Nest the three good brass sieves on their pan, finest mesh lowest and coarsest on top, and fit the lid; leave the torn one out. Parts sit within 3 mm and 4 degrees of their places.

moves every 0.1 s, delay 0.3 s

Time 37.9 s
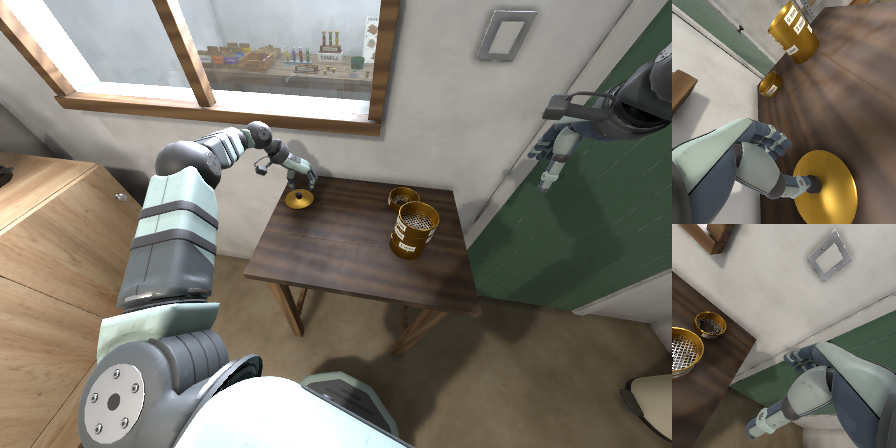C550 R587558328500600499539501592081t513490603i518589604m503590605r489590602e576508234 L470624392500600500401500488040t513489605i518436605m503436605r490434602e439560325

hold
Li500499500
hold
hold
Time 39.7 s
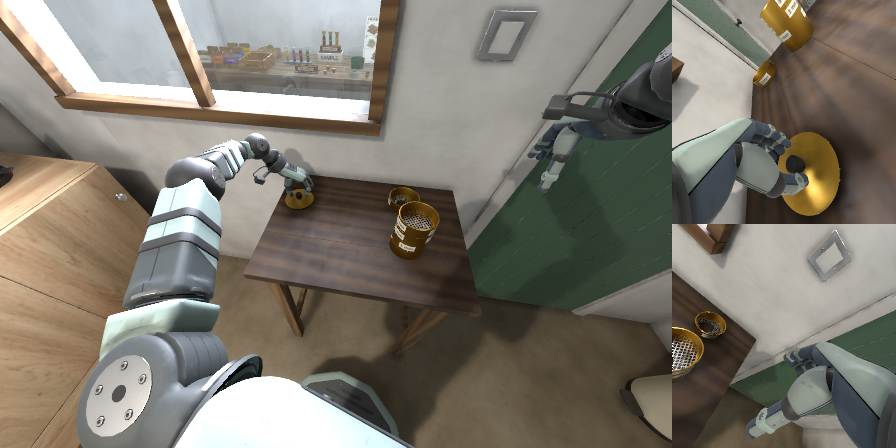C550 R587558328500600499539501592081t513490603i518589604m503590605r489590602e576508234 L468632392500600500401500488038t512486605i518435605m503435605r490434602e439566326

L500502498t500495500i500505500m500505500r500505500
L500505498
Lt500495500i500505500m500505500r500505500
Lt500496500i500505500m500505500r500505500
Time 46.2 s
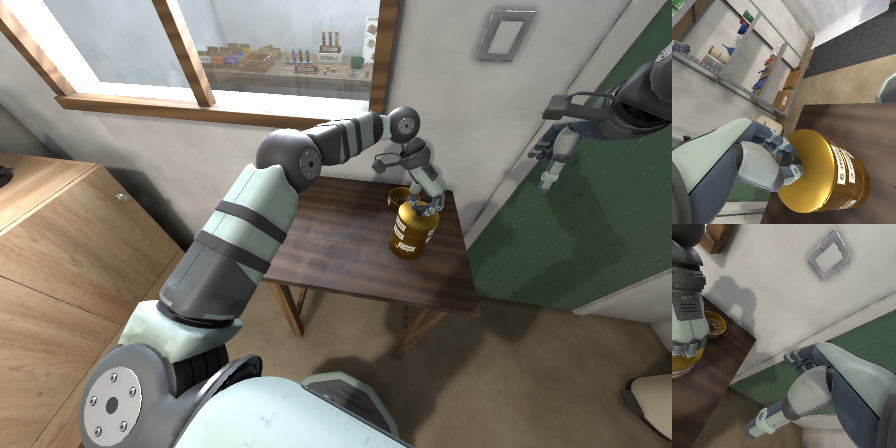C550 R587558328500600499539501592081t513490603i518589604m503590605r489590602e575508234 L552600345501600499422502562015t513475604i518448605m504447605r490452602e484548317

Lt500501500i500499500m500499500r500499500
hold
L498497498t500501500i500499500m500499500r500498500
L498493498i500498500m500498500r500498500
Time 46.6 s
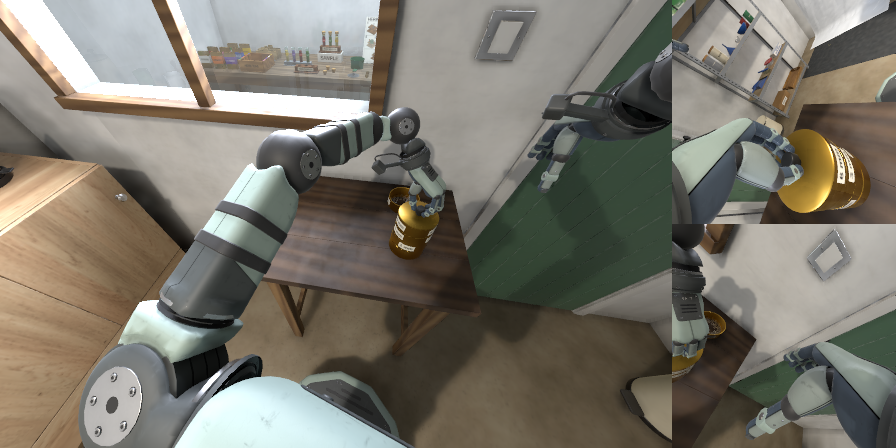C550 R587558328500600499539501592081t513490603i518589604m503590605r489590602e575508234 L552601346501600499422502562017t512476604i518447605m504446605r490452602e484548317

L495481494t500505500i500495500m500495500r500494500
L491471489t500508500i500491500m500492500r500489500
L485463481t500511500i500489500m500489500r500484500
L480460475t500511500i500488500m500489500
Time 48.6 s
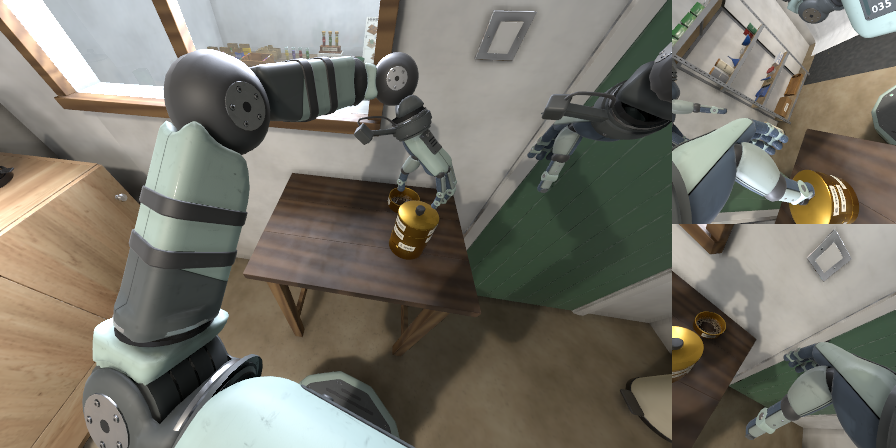C550 R587558328500600499539501592081t513490603i518589604m503590605r489590602e575508234 L541575332502600499422502562060t512497604i518425605m503425605r490424602e473524305

done
